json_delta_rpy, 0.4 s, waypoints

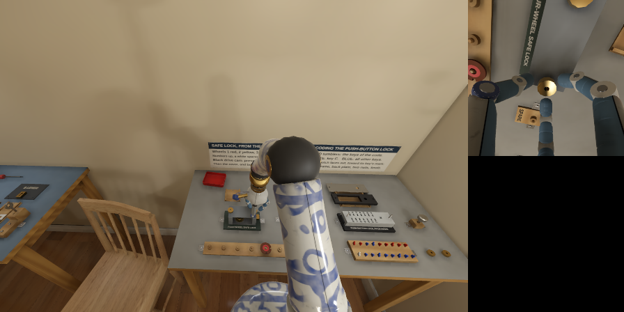R 517 80 91, 0 1 -100, 97 -23 0, 36, tips 0 -26 147, 22 13 147, -22 13 147. Base. Camera 25 154 806, 77 3 -64, 4 -100 0

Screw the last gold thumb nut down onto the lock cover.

{"arm": {"position": {"x": -0.2, "y": -0.6, "z": 0.6}, "rotation": {"roll": 0.0, "pitch": 0.2, "yaw": 54.5}, "thumb": {"thumb_x": 0.0, "thumb_y": -0.2, "thumb_z": -0.7}, "index": {"index_x": 0.1, "index_y": 0.1, "index_z": 0.0}, "middle": {"middle_x": -0.4, "middle_y": 0.2, "middle_z": -0.6}}, "base": {"forward": 0.4, "left": 0.0, "turn_left": 0.0}}
